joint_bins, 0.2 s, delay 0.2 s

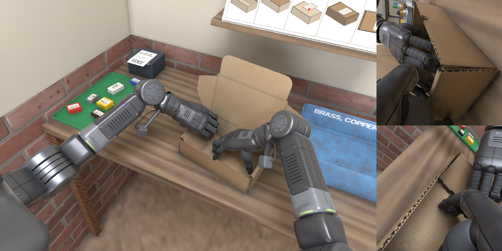R joints 80 24 -53 57 90 -79 -60, 643 -130 15, 7 1 -100, 13 99 2, 95, tips 15 -9 124, 21 100 126, 4 101 125, -13 102 121, -28 101 104. L joints 73 4 -34 53 68 -66 -95, 713 -8 42, 62 -18 -77, 24 97 -3, 39, tips 15 -20 124, 21 -74 126, 4 -74 125, -12 -75 122, -28 -77 109. Torso joints 179. Base. Camera 124 -168 614, 69 24 -68, 37 -93 4

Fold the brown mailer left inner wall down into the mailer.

128 128 128 128 128 128 128 248 127 126 128 128 129 128 128 129 128 128 128 128 128 128 128 130 126 127 123 127 125 130 105 128 129 128 128 128 128 128 128 128 128 128 128 128 128 128 128 128 128 128
